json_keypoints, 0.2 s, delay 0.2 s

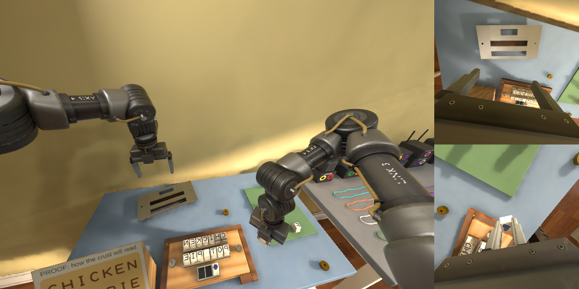R 359 -230 99, 3 -3 -100, -74 -67 0, 21. L 598 139 263, 0 0 -100, 0 -100 0, 110. Base. Camera 139 -17 659, 83 -16 -54, -19 -98 0
{"right": {"points": [355.5, -226.0, 219.3, 373.7, -216.2, 99.4, 343.4, -243.4, 99.4]}, "left": {"points": [597.9, 138.8, 383.0, 597.6, 73.9, 262.9, 597.7, 203.9, 263.0]}, "base": [0.0, 0.0, 0.000]}

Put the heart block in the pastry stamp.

{"right": {"points": [335.6, -104.0, 219.3, 348.9, -105.8, 99.6, 329.9, -111.8, 99.3]}, "left": {"points": [597.3, 138.9, 383.4, 597.2, 73.9, 263.4, 597.2, 203.9, 263.4]}, "base": [0.0, 0.0, 0.001]}
